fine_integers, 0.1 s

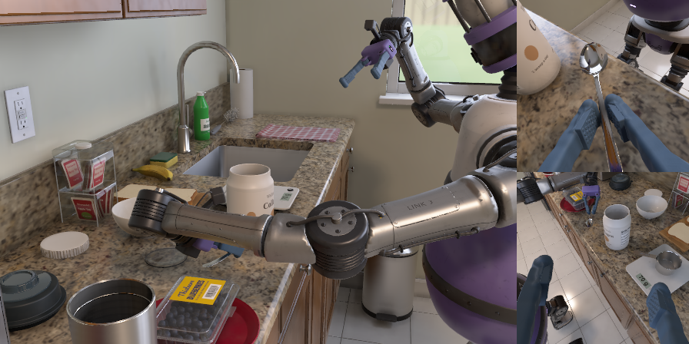R 367 -248 1257, 39 74 -54, 73 -61 -30, 100. L 562 242 977, -48 -67 -57, -81 59 -1, 7. Camera 269 1133 1438, 25 -92 -31, -97 -26 -1
36662,-24820,125718,-21645,-8116,-9352,10000,56181,24226,97717,10077,-19858,5359,717

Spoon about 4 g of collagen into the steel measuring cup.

36666,-24833,125716,-21645,-8115,-9354,10000,56221,24401,98110,10316,-19844,5374,0
